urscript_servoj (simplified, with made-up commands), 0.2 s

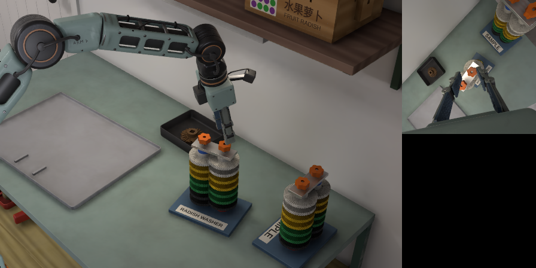R joints 5 43 -21 66 25 60 -4, 689 -166 282, 28 4 -96, -41 -90 -15, 45. Torso joints 424. Base. Camera -165 -939 1116, 57 57 -59, 71 -70 0
servoj([0.0936, 0.7500, -0.3640, 1.1572, 0.4345, 1.0462, -0.0698])
rq_move(171)
set_torso([0.424])
set_base([0.000, 0.000, 0.0000])

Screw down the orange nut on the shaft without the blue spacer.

servoj([0.1263, 0.7423, -0.2984, 1.1694, 0.3801, 1.0199, -0.3543])
set_base([0.000, 0.000, -0.0004])
